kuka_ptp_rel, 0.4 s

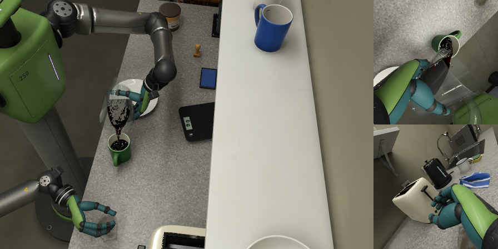R joints 1 50 -27 134 -31 -64 151, 516 -264 1044, 89 40 -23, 43 -90 10, 17, tips 14 31 124, 21 63 125, 4 63 125, -12 64 122, -27 65 109. L joints 67 43 -63 109 116 -98 80, 342 86 1077, -89 -35 -29, -36 15 92, 96, tips 15 10 123, 21 -112 120, 5 -110 124, -12 -107 122, -28 -104 103. Camera 798 -484 2040, -18 52 -83, 91 41 6

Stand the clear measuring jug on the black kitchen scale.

R: GRIP(17.2)
L: PTP_REL {A1 -5.28, A2 4.62, A3 3.23, A4 3.13, A5 -1.27, A6 6.51, A7 -8.37}
L: GRIP(91.4)
